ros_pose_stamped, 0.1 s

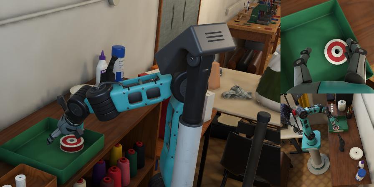R 388 37 57, 54 -29 -79, -36 -93 9, 87, tips 0 -49 124, 19 53 124, 0 53 124, -19 53 124. Camera -227 869 669, 36 -84 -40, -90 -42 7
pose: {position: {x: 0.3882, y: 0.0373, z: 0.0567}, orientation: {x: 0.933, y: -0.161, z: 0.305, w: 0.100}}
gripper: {position: 0.0868}
thumb: {thumb_x: 0.0000, thumb_y: -0.0490, thumb_z: 0.1243}
index: {index_x: 0.0193, index_y: 0.0526, index_z: 0.1244}
middle: {middle_x: 0.0000, middle_y: 0.0526, middle_z: 0.1244}
ring: {ring_x: -0.0193, ring_y: 0.0526, ring_z: 0.1244}

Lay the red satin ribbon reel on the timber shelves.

pose: {position: {x: 0.3866, y: 0.0339, z: 0.0567}, orientation: {x: 0.918, y: -0.238, z: 0.292, w: 0.124}}
gripper: {position: 0.0986}
thumb: {thumb_x: 0.0000, thumb_y: -0.0579, thumb_z: 0.1218}
index: {index_x: 0.0193, index_y: 0.0559, index_z: 0.1230}
middle: {middle_x: 0.0000, middle_y: 0.0559, middle_z: 0.1230}
ring: {ring_x: -0.0193, ring_y: 0.0559, ring_z: 0.1230}
